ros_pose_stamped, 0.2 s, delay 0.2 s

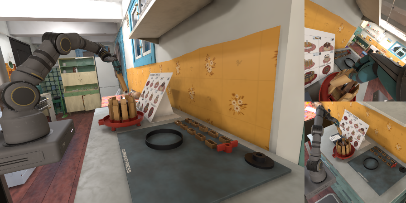R 445 257 290, 28 -16 -95, 26 -94 23, 4, tips 12 31 104, 18 47 105, 4 48 105. Base. Camera 358 -641 282, 29 93 -20, 95 -31 -8
pose: {position: {x: 0.4450, y: 0.2574, z: 0.2901}, orientation: {x: 0.976, y: 0.145, z: 0.126, w: 0.100}}
gripper: {position: 0.0037}
thumb: {thumb_x: 0.0124, thumb_y: 0.0313, thumb_z: 0.1042}
index: {index_x: 0.0184, index_y: 0.0474, index_z: 0.1050}
middle: {middle_x: 0.0036, middle_y: 0.0478, middle_z: 0.1052}
base: {forward: 0.0000, left: 0.0000, turn_left: 0.000}

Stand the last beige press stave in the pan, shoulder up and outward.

pose: {position: {x: 0.3970, y: 0.2644, z: 0.2173}, orientation: {x: 0.983, y: 0.070, z: 0.127, w: 0.110}}
gripper: {position: 0.0000}
thumb: {thumb_x: 0.0134, thumb_y: 0.0413, thumb_z: 0.1002}
index: {index_x: 0.0179, index_y: 0.0420, index_z: 0.1032}
middle: {middle_x: 0.0038, middle_y: 0.0432, middle_z: 0.1033}
base: {forward: 0.0000, left: 0.0001, turn_left: 0.000}
